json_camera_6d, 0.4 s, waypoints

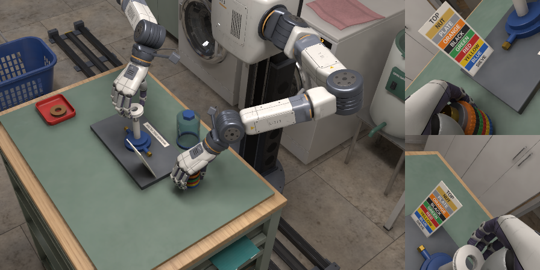R -199 -77 1421, -3 71 70, -56 57 -60, 46, tips 14 15 124, 21 76 125, 4 77 125, -12 71 122, -28 73 109. L -37 125 1416, -3 72 69, 96 -17 22, 46, tips 14 -15 125, 21 -76 126, 4 -77 125, -13 -71 122, -28 -73 109. Base. Camera 2024, 3 -72 -70
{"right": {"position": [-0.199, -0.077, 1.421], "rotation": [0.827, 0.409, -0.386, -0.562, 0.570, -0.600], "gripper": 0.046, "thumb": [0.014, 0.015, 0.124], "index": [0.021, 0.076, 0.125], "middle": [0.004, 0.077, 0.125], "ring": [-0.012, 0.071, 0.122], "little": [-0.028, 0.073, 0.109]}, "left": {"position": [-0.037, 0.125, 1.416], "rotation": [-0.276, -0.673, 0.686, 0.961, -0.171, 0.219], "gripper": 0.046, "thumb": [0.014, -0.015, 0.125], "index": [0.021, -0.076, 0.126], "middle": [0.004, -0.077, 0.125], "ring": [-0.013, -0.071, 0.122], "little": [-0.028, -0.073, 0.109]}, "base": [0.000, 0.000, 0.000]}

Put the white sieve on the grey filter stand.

{"right": {"position": [-0.197, -0.067, 1.428], "rotation": [0.826, 0.409, -0.389, -0.564, 0.566, -0.602], "gripper": 0.032, "thumb": [0.015, 0.028, 0.122], "index": [0.021, 0.069, 0.124], "middle": [0.004, 0.073, 0.124], "ring": [-0.012, 0.070, 0.122], "little": [-0.028, 0.073, 0.109]}, "left": {"position": [-0.037, 0.124, 1.416], "rotation": [-0.276, -0.673, 0.687, 0.961, -0.171, 0.219], "gripper": 0.031, "thumb": [0.014, -0.032, 0.122], "index": [0.021, -0.066, 0.124], "middle": [0.004, -0.071, 0.124], "ring": [-0.013, -0.071, 0.122], "little": [-0.028, -0.073, 0.109]}, "base": [0.000, 0.000, 0.000]}
